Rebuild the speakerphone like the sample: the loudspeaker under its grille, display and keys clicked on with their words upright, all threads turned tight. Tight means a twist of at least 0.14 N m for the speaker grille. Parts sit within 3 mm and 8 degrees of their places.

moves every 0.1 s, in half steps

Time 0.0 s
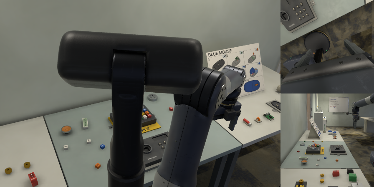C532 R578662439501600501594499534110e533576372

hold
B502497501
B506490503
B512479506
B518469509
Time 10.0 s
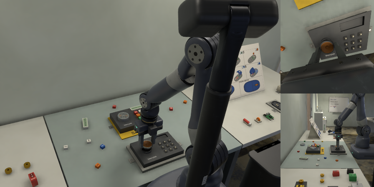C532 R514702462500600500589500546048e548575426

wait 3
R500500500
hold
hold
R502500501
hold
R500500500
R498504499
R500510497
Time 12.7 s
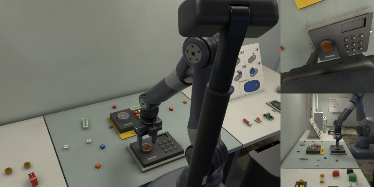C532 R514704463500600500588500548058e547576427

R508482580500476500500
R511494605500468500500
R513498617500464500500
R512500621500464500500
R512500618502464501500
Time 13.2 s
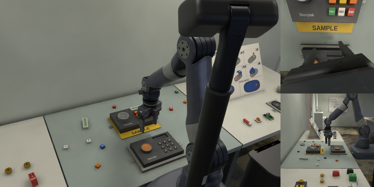C532 R517702490500600499571500571076e545580441

R513500619502464501500
R514498618500464500500
R513498617500464500500
R512500618502464501500
R511500615503464500500
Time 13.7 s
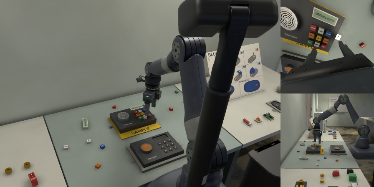C532 R521702526500600499539501592076e543590461

R513500619503464500500
R512500618502466501500
R512500618502464501500
R513498619502464501500
R511502615502466501500
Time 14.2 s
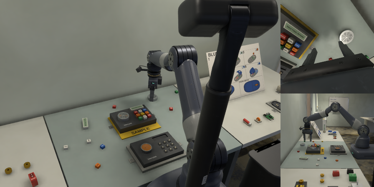C532 R524702559500600499507501600076e544608481

R510516607503466500500
R508530590503470500500
R507534556502478501500
R503528522502486501500
R501514506
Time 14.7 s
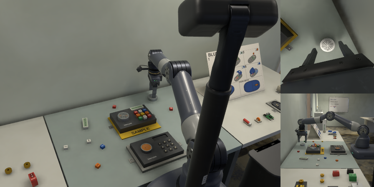C532 R526709575500600499485501599076e544631494

hold
hold
hold
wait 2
R500496497
hold
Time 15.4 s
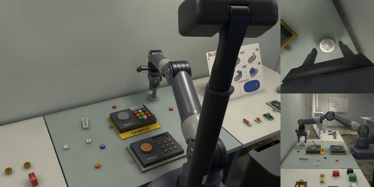C532 R526709575500600500486500599076e544631494

R500498497
hold
hold
R504510498
R508524499
R508530499
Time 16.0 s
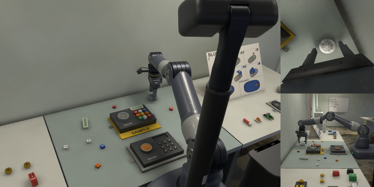C532 R527713575500600500486500599076e544632495

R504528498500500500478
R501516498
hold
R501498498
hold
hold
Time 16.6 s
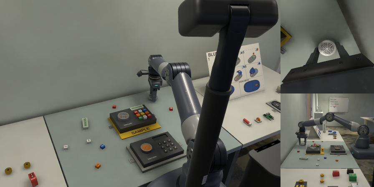C532 R527716575500600500486500599058e544633495

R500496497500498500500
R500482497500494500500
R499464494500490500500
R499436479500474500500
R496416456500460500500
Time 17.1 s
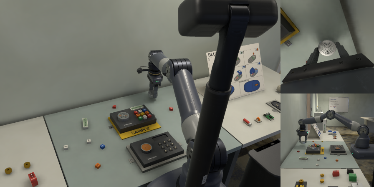C532 R527709573500600500475500597059e544628493

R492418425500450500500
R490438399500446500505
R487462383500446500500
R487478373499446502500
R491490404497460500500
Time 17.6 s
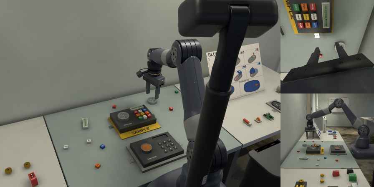C532 R523694544500600501429499571054e544599473

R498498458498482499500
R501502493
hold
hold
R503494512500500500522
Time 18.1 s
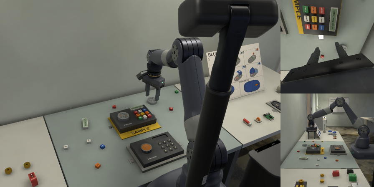C532 R523694542500600500426500568055e544596469

R504490534
R509502570500498500500
R510520597500496500500
R512550595
R511570577502498501500
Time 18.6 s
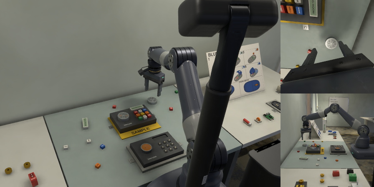C532 R525698561501600500425501566076e544611483

R507568543502498501500
R503546515
R500524503
R501506498500500500500
hold
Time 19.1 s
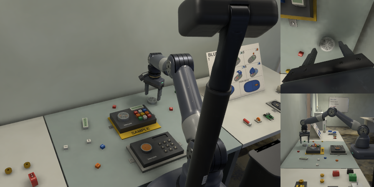C532 R526710567500600500424500565076e544620489

hold
R500512497
R500524497
R501530498
R501526498500500500477
R501518498
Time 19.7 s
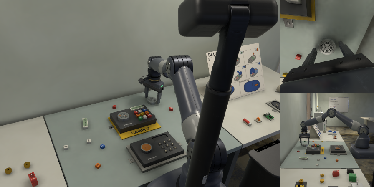C532 R526716567500600500424500565075e543623491

hold
hold
hold
hold
R501494498502498501500
R500480497502496501500
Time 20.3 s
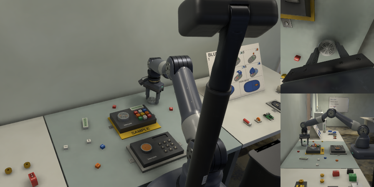C532 R526716567500600500424500565058e543623491

R501462493500492500500
R497434475500482500500
R495414451500470500500
R493418418500464500500
R490440393498462499500
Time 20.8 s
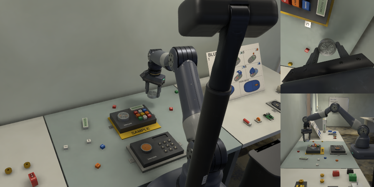C532 R525699556500600501412500548058e544607480

R486464378497462500500
R485482369499462502500
R488494366499462502500
R488496366498462499500
R487498371498462499500
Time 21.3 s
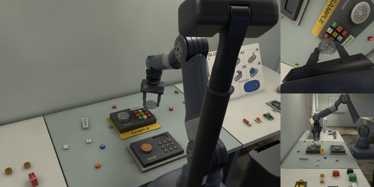C532 R521694525500600501402500517058e545587457

R485500369499460502500
R488500369499462502500
R489498372498462499500
R488498369498462499500
R487500371499462502500
